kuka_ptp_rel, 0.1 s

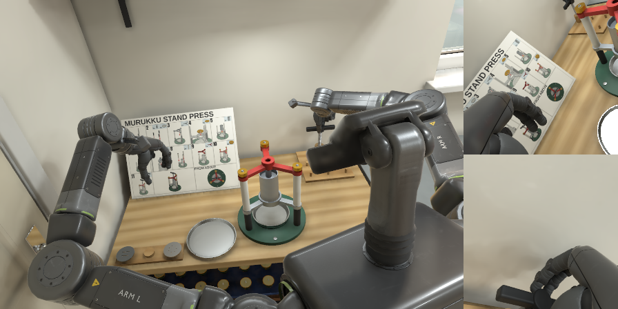R joints 114 32 -120 62 67 -63 79, 722 -347 134, 11 -9 -99, 77 -63 14, 19, tips 16 31 123, 23 64 125, 5 66 125, -10 41 57, -22 41 52. L joints 112 55 -80 79 109 -79 -22, 567 287 272, 0 0 -100, -65 76 0, 59, tips 15 -10 124, 24 -84 125, 7 -84 125, -10 -41 66, -21 -39 60. Torso joints 200. Base. Camera -173 287 794, 78 -23 -58, -36 -93 -11

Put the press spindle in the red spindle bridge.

R: PTP_REL {A1 0.03, A2 -0.06, A3 0.05, A4 -0.05, A5 0.03, A6 -0.07, A7 -0.04}
R: GRIP(3.6)
R: SET_little({little_x -0.1, little_y 1.1, little_z -1.1})
L: GRIP(59.3)
